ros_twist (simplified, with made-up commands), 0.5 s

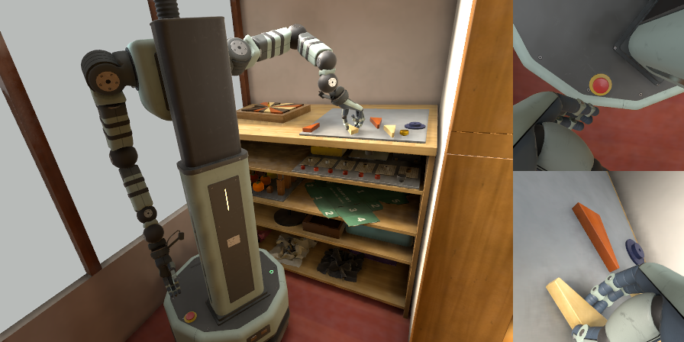R -164 -564 829, -2 0 -100, -45 -89 1, 20, tips 13 22 105, 20 54 106, 6 57 105, -8 34 54. L -79 202 419, -92 0 -39, -39 -1 92, 81, tips 13 10 103, 18 -89 104, 3 -90 105, -11 -90 102. Base. Camera -874 279 1144, 80 -45 -40, -53 -84 -10

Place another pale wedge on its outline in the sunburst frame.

right_twist: {linear: {x: 0.044, y: 0.008, z: 0.133}, angular: {x: -0.01, y: -0.01, z: -0.12}}
right_gripper: {position: 0.005}
right_thumb: {thumb_x: 0.000, thumb_y: 0.002, thumb_z: -0.001}
right_index: {index_x: 0.000, index_y: 0.000, index_z: 0.000}
right_middle: {middle_x: -0.002, middle_y: -0.002, middle_z: -0.001}
right_ring: {ring_x: 0.000, ring_y: 0.000, ring_z: -0.003}
left_twist: {linear: {x: 0.000, y: 0.000, z: 0.000}, angular: {x: 0.00, y: 0.00, z: 0.00}}
left_gripper: {position: 0.081}
left_thumb: {thumb_x: 0.000, thumb_y: 0.000, thumb_z: 0.000}
left_index: {index_x: 0.000, index_y: 0.000, index_z: 0.000}
left_middle: {middle_x: 0.000, middle_y: 0.000, middle_z: 0.000}
left_ring: {ring_x: 0.000, ring_y: 0.000, ring_z: 0.000}
cmd_vel: {linear: {x: 0.000, y: 0.000}, angular: {z: 0.000}}
